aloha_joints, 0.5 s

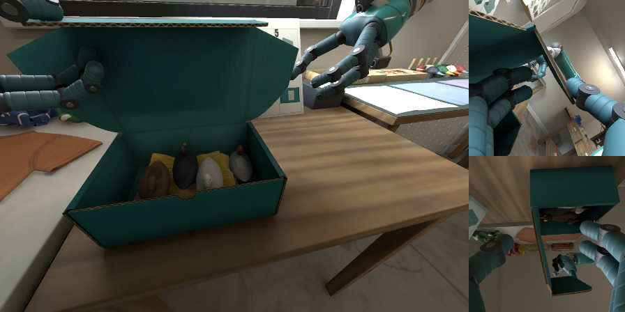R joints 55 79 -41 100 129 -63 -160, 462 -207 171, -1 77 -64, -100 -1 1, 70, tips 0 -44 145, 12 42 147, -12 43 147. L joints 21 57 -22 118 -21 33 -137, 412 99 227, 28 -94 19, -58 -1 82, 34, tips 0 29 145, 12 -23 145, -12 -23 146. Torso joints 445. Base. Head -12 38. Camera 189 -18 238, 77 -16 -61, -21 -98 0
[0.370, 0.993, -0.383, 2.061, -0.358, 0.580, -2.398, 0.27, 0.000, 0.029, 0.145, 0.012, -0.023, 0.145, -0.012, -0.023, 0.146, 0.968, 1.371, -0.710, 1.753, 2.257, -1.107, -2.797, 0.55, 0.000, -0.044, 0.145, 0.012, 0.042, 0.147, -0.012, 0.043, 0.147, 0.445, 0.000, 0.000, 0.000, -0.210, 0.662]

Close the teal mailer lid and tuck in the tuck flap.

[0.397, 1.153, -0.422, 2.166, -0.231, 0.436, -2.187, 0.32, 0.000, 0.029, 0.145, 0.012, -0.028, 0.146, -0.012, -0.028, 0.146, 0.970, 1.374, -0.708, 1.756, 2.258, -1.107, -2.795, 0.56, 0.000, -0.045, 0.146, 0.012, 0.043, 0.147, -0.012, 0.043, 0.147, 0.444, 0.000, 0.000, 0.000, -0.211, 0.661]
